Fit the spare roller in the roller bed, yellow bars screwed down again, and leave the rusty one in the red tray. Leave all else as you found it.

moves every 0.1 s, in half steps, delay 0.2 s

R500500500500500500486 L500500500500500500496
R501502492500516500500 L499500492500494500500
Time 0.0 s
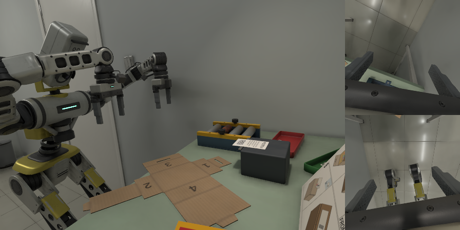C513 R441538421500600500462500408110e391494369 L486539479500600500538500592110e451495541

R502506482500542500479 L498502482500486500488
R503510470500566500500 L495502459500472500500
R503514464500584500478 L495504435500456500486
R505514460500594500500e477492486 L491506411500440500500
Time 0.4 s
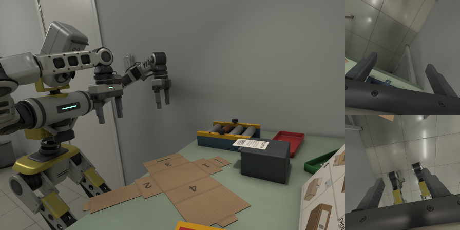C513 R441539417500600500438500422074e389494368 L485540475500600500527500596096e451495538

R506514458500596500486e477490488 L491506395500426500485
R503512462500586498500e479490490 L489506387500420500500
R503512468500574500500 L488508383500418500486
R502508480500550500500 L490508385500418500500
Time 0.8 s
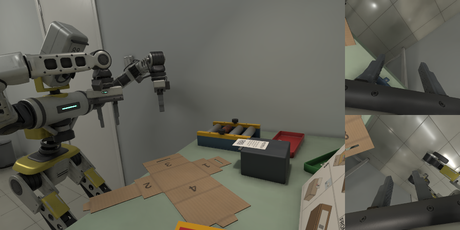C513 R442542409500600500402500479038e384492365 L484541453500600500477500597067e452492518

L490506385498420498489
R500500498 L489506393498426498500
L492504407500434500497
R500500500500500500500 L494504431500448500500
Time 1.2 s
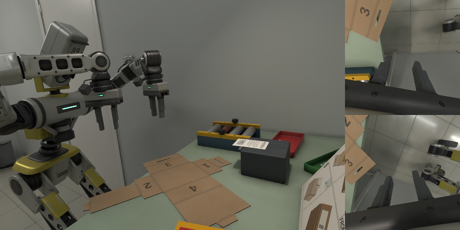C513 R442543406500600500400500501038e383492364 L481542429500600500427500568042e448495492

L496504453498466498500
L500500476498484498500
L501500492500494500500
hold
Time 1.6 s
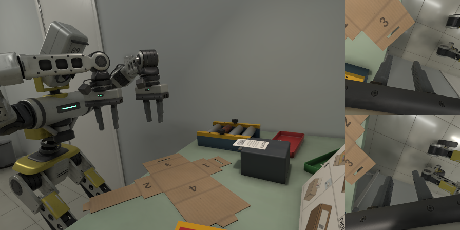C513 R442543406500600500400500501038e383492364 L480543418500600500411500545039e442500478

hold
hold
B502500497
B506500488
B511500476
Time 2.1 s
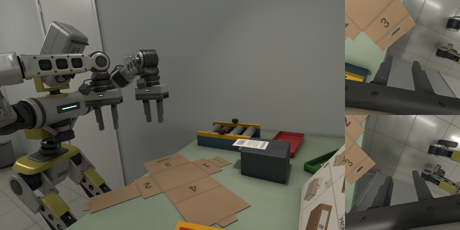C513 R442543406500600500400500501038e383492364 L480543417500600500411500545039e442500477

B517499463
R500500498 L500500498 B522499452
B526499443
L498502498 B530498435
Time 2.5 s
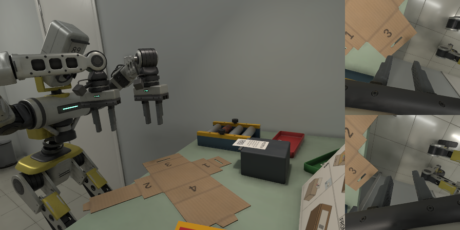C513 R441543397500600500400500509038e378492359 L480543405500600500415500552039e448500465

R498500500 B533498429
B535498425
L500500498 B536498423
R500500500 B536497423
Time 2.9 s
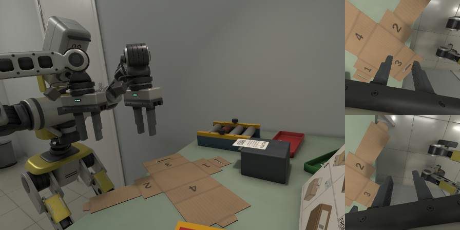C513 R437543377500600500403500526038e369492352 L476543379500600500425500566039e455500446

L500500498500502500500 B535497424
B533497428
B530498434
L500500502 B526499442
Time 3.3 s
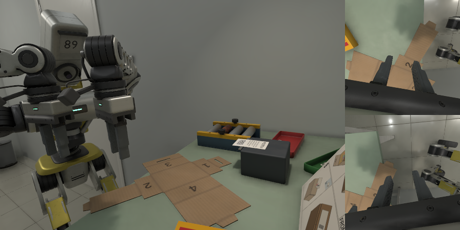C513 R426543353500600500412500548038e354492344 L465543345500600500442500582039e459501416

B522499451
B518499461
L502500500 B513499472
R502500500 B507500485
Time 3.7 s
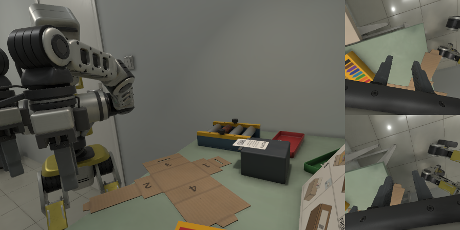C513 R413543336500600500423500564038e340492341 L449543321500600500460500592039e457501390

L504498502498498500500 B502500497
B501500506
B503500514
B506501522
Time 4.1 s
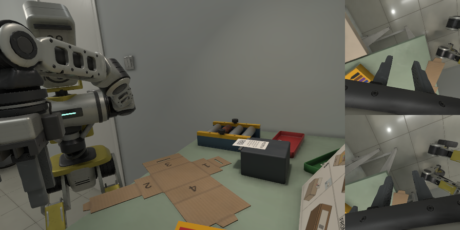C513 R410543333500600500425500567038e339492340 L447543316500600500462500593039e458500387

R502500500 B508501529
B510500536
R502500500 B511500542
L502500500 B513500549
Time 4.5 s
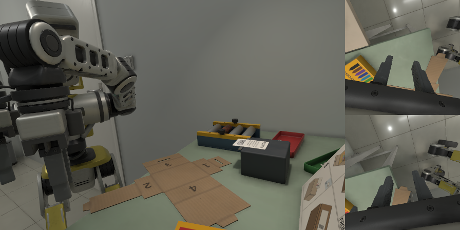C513 R418543332500600500422500562038e345492336 L455543318500600500457500590039e462500389

B514501555
B515501561
B517501566
R502500502 L500500502 B518501571
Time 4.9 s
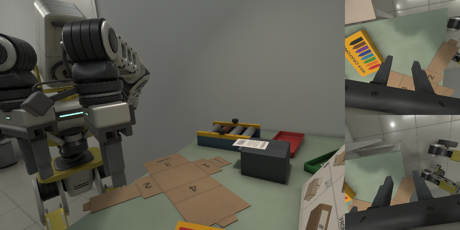C513 R439543333500600500412500548038e370492323 L478543325500600500443500582039e474500398

B519501574
B520502577
L500500500 B521502580
B521502583
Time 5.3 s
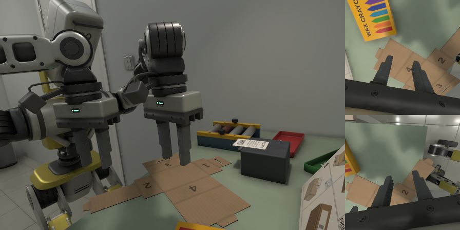C513 R465543340500600500404500528038e401492315 L505543341500600500426500568039e486500412

B521501584
B521501584
B521502583
B521502583
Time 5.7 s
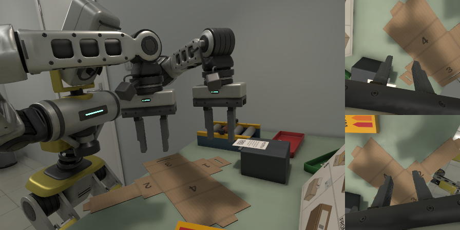C513 R493543355500600500400500503038e437492315 L531543365500600500412500547039e496500429

B521502582
B521501579
B520501576
B518501572
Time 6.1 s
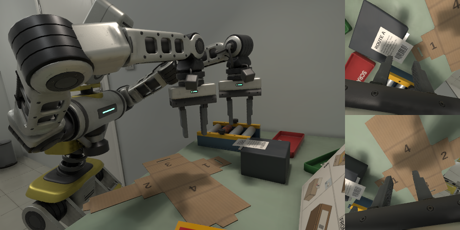C513 R516543375500600500402500479038e472492323 L550543395500600500403500524039e500500448

B517501568
B516501563
R500500498 B515501558
B514501553
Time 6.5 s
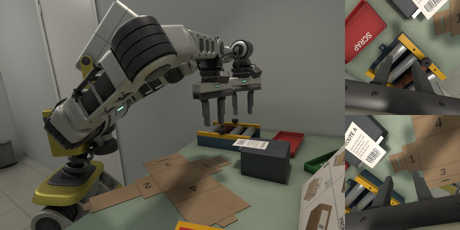C513 R531543397500600500409500458038e498492336 L561543424500600500400500503039e501500465

B512501547
B510500539
L500500498 B508500532
B506500525
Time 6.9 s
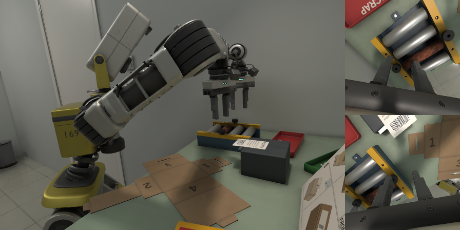C513 R539543413500600500416500446038e512492346 L564543444500600500401500489039e499500474

R500500498 B504500518
L500498498 B503500510
hold
hold
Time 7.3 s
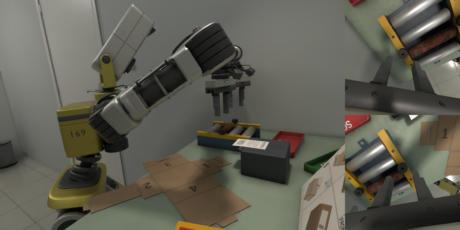C513 R542543423500600500421500439038e521492354 L565543455500600500402500480039e498500480

hold
hold
hold
R500510500500520500500
